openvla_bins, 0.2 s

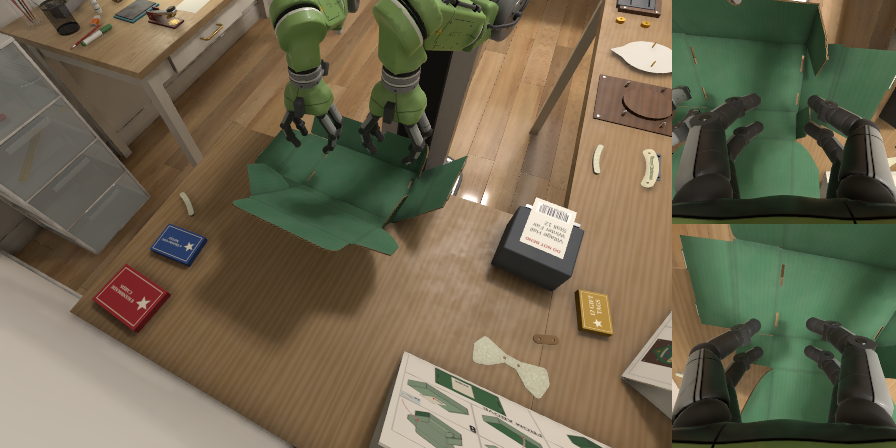R -47 -186 767, 6 54 84, 94 26 -23, 50, tips 19 -33 146, 18 33 147, -18 33 146, -18 -34 146. L 112 -151 687, 7 52 85, 89 36 -28, 51, tips 18 33 146, 18 -34 147, -18 -33 146, -18 33 146. Base. Camera 1463, -6 -52 -85

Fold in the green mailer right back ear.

112 126 131 120 101 91 101 128 128 128 128 128 128 128 128 128 128 129 128 117 148 164 128 128 128 103 128 128 128 128 128 128 128 128 128 128 128 128 128 128 128
